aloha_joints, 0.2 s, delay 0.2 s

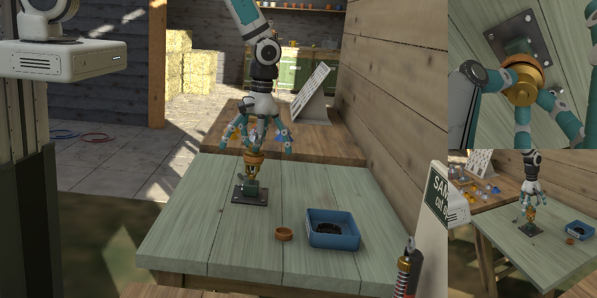R joints -16 46 102 -1 35 -88, 562 147 154, -3 -2 -100, -26 97 -1, 27, tips 0 -21 146, 90 -29 145, 13 17 146, -12 17 146, -89 -29 145. Torso joints 860. Base. Camera 669 -966 483, -16 94 -30, 98 19 6
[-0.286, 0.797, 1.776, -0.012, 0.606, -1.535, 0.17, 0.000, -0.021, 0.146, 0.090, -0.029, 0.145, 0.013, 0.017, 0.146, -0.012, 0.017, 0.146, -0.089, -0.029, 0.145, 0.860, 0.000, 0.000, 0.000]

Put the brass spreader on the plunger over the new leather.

[-0.286, 0.825, 1.766, -0.013, 0.583, -1.534, 0.08, 0.000, -0.014, 0.142, 0.090, -0.029, 0.145, 0.010, 0.011, 0.143, -0.009, 0.012, 0.143, -0.089, -0.029, 0.145, 0.860, 0.000, 0.000, 0.000]
